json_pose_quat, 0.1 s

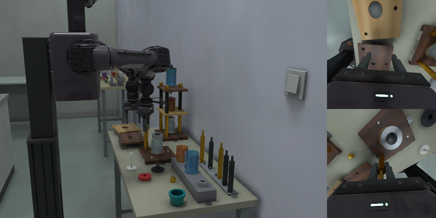R 371 119 135, 0 0 -100, -52 -85 0, 20. L 341 346 112, 0 0 -100, 100 1 0, 61. Base. Camera 56 -1367 602, 26 94 -23, 97 -26 1
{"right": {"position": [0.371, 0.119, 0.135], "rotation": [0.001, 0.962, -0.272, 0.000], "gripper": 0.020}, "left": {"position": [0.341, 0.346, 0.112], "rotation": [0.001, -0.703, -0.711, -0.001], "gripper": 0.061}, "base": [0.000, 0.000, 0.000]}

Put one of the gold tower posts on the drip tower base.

{"right": {"position": [0.371, 0.120, 0.133], "rotation": [0.002, 0.859, -0.511, -0.001], "gripper": 0.014}, "left": {"position": [0.342, 0.346, 0.112]}}
